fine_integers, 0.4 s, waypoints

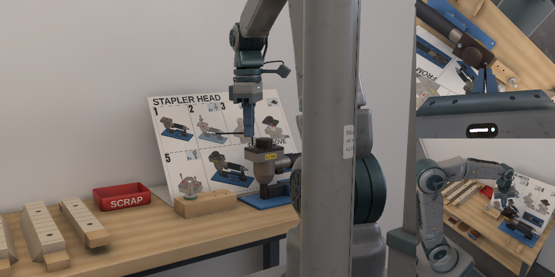R 474 -126 184, -1 0 -100, -67 74 1, 3. Camera -392 457 355, 87 -47 -18, -48 -88 -3
47430,-12648,18372,11320,-29193,-24,346

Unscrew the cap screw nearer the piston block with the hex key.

46716,-12379,18273,22887,-21397,-133,0
